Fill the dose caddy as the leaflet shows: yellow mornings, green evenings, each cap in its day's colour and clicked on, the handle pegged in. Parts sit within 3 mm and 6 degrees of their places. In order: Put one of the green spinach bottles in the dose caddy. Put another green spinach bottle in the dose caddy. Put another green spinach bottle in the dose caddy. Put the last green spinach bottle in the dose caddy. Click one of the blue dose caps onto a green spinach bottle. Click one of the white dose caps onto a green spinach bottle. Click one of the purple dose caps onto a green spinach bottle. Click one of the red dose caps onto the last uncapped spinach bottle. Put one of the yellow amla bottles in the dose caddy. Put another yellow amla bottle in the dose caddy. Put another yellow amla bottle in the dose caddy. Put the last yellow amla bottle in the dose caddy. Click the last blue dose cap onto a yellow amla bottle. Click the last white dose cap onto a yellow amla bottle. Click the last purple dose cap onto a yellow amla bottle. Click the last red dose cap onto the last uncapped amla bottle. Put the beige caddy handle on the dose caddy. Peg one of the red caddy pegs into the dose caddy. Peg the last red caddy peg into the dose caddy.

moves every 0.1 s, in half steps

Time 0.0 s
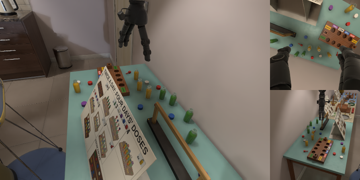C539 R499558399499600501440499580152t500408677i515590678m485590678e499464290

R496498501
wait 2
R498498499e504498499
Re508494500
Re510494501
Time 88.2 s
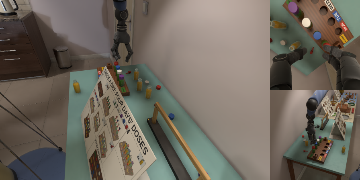C539 R483599461500600499413501550050t500463677i515536678m485536678e499474363

R598492463501500502500e523496452
R593502466e519500459
R579514473502500501500e513510472
R557524478e512522478
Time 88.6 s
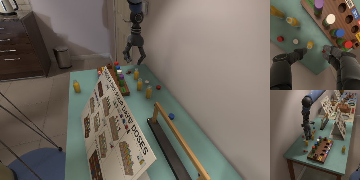C539 R501601455499600500413499549050t500463677i515536678m485536678e503473354

R536524487e506522491
R516518494
R505508497
hold
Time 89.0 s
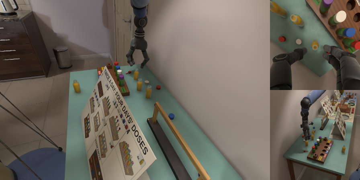C539 R507605453499600500413499550050t500463677i515536678m485536678e504476352

hold
hold
R498518501t500501500
R498540501t500504499i500497500m500497500
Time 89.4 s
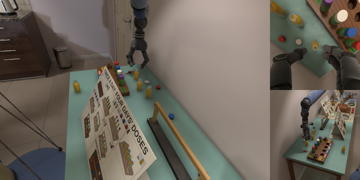C539 R507608453499600500413499550050t500463677i515536678m485536678e504477352

R498560499t500502500i500498500m500498500
R500566500t500505499i500497499m500496499
R498556499t500499500i500499500m500499500
R496534501t500499500
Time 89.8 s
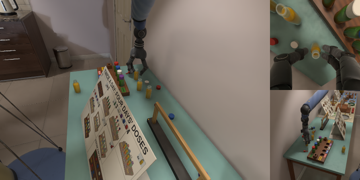C539 R507621453499600500413499550044t500466676i515533678m485533678e504486354

R496514499
hold
hold
hold
Rt500504500i500496500m500496500
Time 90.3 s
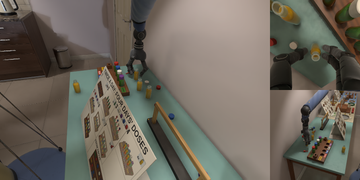C539 R507622453499600500413499550046t500465676i515533678m485533678e504488354

Rt500512500i500489500m500488500
Rt500505499i500497499m500496499
Rt500502500i500498500m500498500
Rt500501500i500499500m500499500
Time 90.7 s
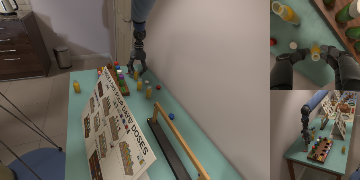C539 R507622453499600500413499550033t500472676i515527677m485527678e504488354

Rt500509498i500493499m500493499
Rt500517494i500487496m500486496
Rt500499500i500501500m500500501
Rt500506499i500495499m500495499
